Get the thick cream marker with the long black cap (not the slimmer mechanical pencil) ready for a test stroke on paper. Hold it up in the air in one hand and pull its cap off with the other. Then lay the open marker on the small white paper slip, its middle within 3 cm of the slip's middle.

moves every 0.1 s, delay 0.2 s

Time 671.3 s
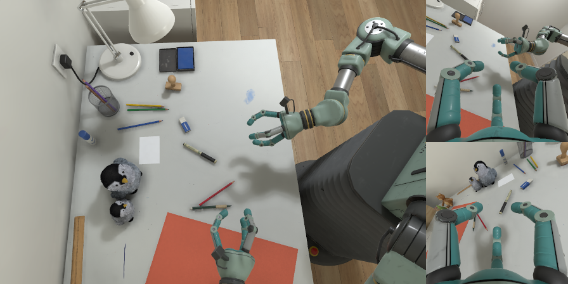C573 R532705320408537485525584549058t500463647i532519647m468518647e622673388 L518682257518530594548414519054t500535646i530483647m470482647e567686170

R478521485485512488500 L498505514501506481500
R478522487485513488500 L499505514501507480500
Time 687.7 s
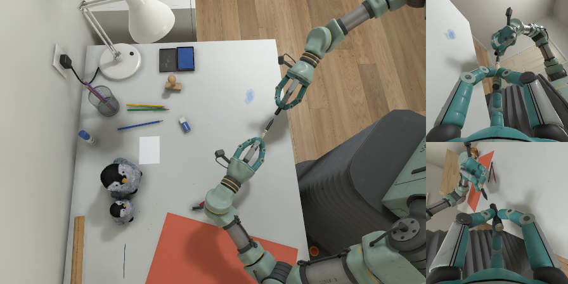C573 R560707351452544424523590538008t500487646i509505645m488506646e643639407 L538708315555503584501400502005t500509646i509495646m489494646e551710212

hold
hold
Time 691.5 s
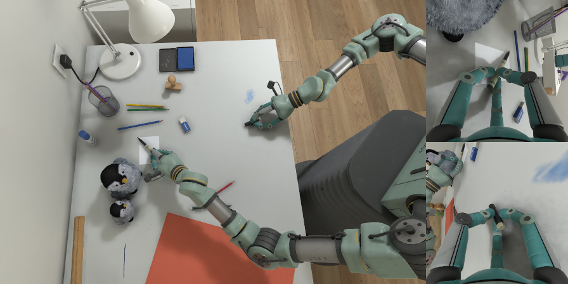C573 R542737347421554472551584517011t500487646i510506646m488507647e642677399 L450736312436554555459416535008t500510646i510493647m488492647e542708235

Lm507504496
Rt500502499i496499498m506498497 Lt500499500i495502497m505503497
R501498500t500501500i499500499m502499499 L501497500i498501499m502501499
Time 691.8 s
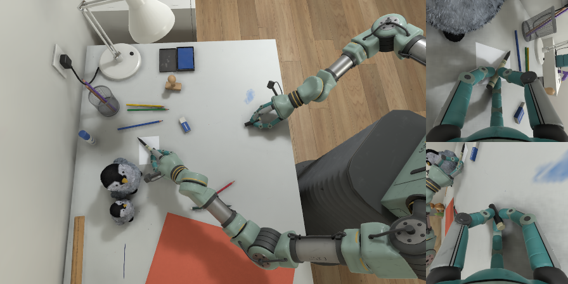C573 R541737347421554472551584517011t500487646i511506646m488507647e642677399 L450736312436554555459416535008t500510646i510493647m488492647e542708235

R501497500t500499500i501500500m499500500 L501496500t500501500i501500500m500499500
R502496499t500498500i502501500m498501500 L501495500t500502500i502499500m498499500
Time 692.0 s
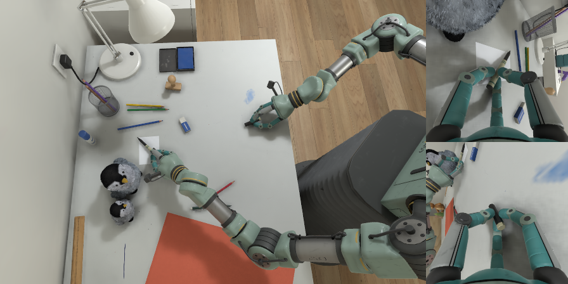C573 R541737347421554472551584517011t500486646i511506646m488508647e642677399 L450736312436554555459416535009t500510646i510493647m488492647e542708235

R502495499t500496500i503502500m497502500 L502495500t500504500i503498500m497498500
R502495500t500495500i504503500m497502500 L502495500t500505500i503498500m496498500
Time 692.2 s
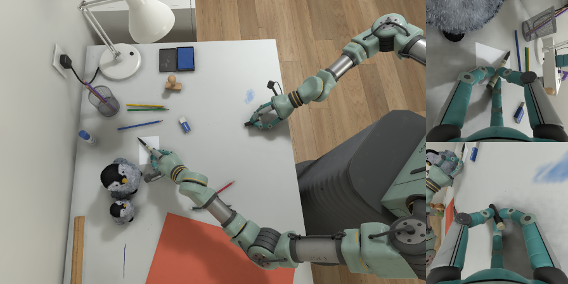C573 R541736347421554472551584517013t500485647i512507646m487508647e642676400 L450736312436554555459416535011t500511646i511492648m487491647e542708235

R501494500i505503500m496502500 L502494500t500507500i506497499m495498499
R501493500t500497500 L501492500m497499499
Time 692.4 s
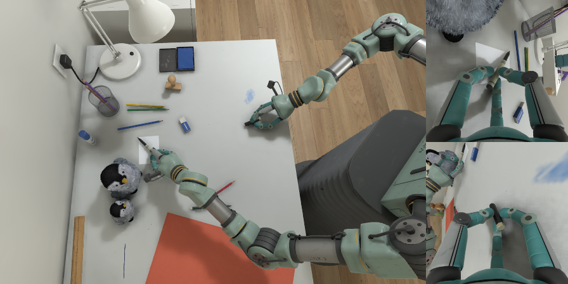C573 R542736347421554472552584517017t500483647i513507646m486509647e642676400 L450736312436554555459416535014t500513646i513492647m486491647e542708235

R501490500t500497500i504502500m496501500 L501489500t500504501
R502484501t500489500i510506500m490505500e500491503 L502484499t500511501i509496500m492496500
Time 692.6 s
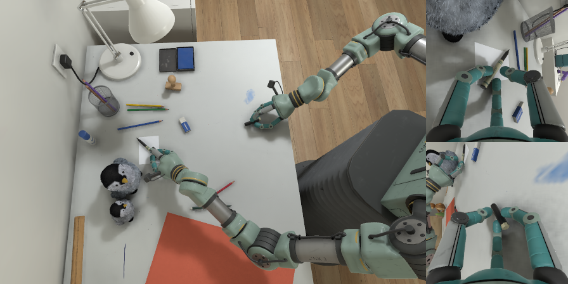C573 R542735347421554472552584517022t500481647i516509646m484510647e642675400 L450735312437554555459416535021t500517646i515490647m483490647e542708235

R505478501t500489500i510506500m490506500 L504478497t500513500i511495500m490494500
R513470504t500491500m492505500 L511470491t500511500m491495500
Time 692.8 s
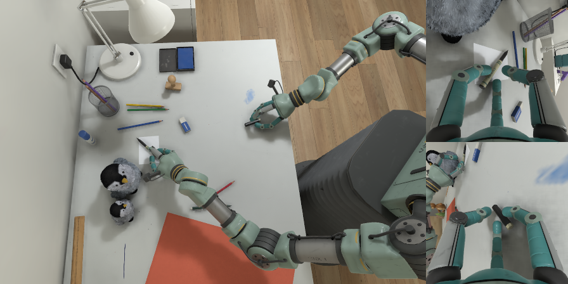C573 R542734347421554472552584517026t500479647i518510646m482511647e642674401 L450733312436554555459416535025t500520646i518489646m482489646e541707234

R521465507 L517464486t500505500i505497500
R526465508 L521464482e495490468
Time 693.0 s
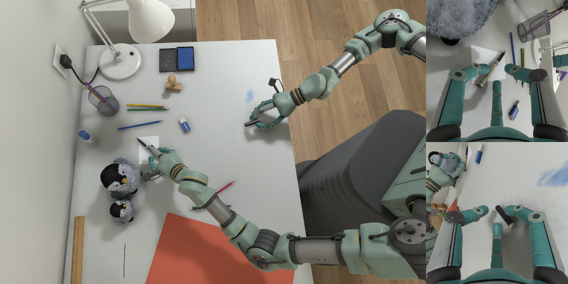C573 R542730347421554472552584517043t500470647i525514646m475515647e643671402 L450730311436554555459416535041t500529646i524486646m476486646e541706232

R527469508 L522468482e493485466
R522476507 L518476485e493484470
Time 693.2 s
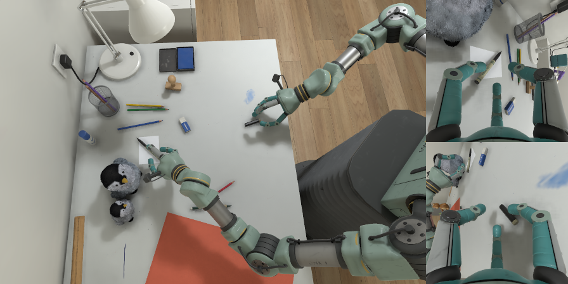C573 R547722349421554473551584517048t500468647i527516646m473516647e647666405 L454722308436554555459416535047t500532646i527484646m473484646e541705227

R516481505 L514481489e494486479
R510488503
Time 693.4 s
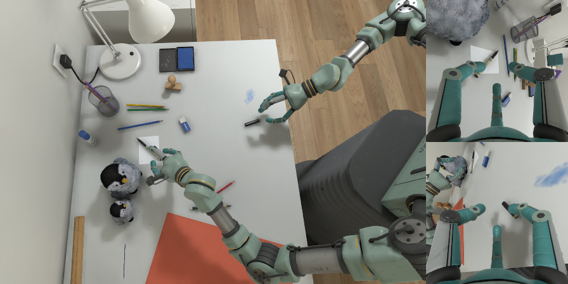C573 R550719350421554473551584517048t500468647i527516646m472516647e650663407 L457718306436554555459416535048t500532647i527484647m472484646e539702220

R505494501
L502497500
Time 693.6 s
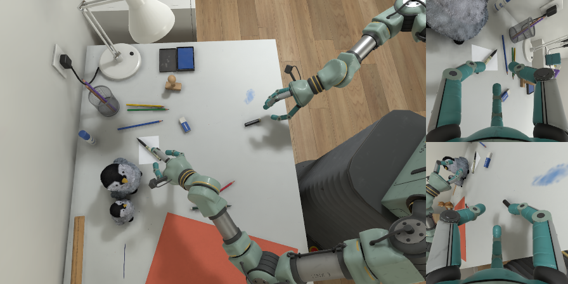C573 R553716351421554473551584517048t500468647i527516646m472516647e652661408 L459716304436554555459416535048t500532647i528484647m472484646e539700217

hold
hold
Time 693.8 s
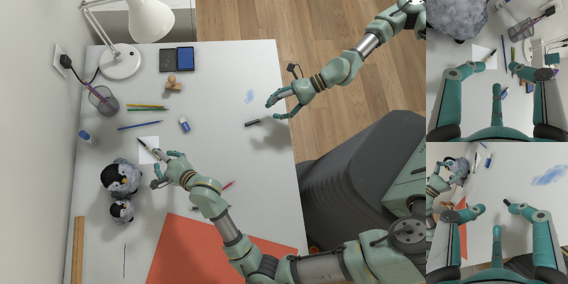C573 R553715351421554472551584517048t500468647i527516646m472516647e652660408 L459715304436554555459416535048t500532647i528484647m472484646e539700217

hold
hold
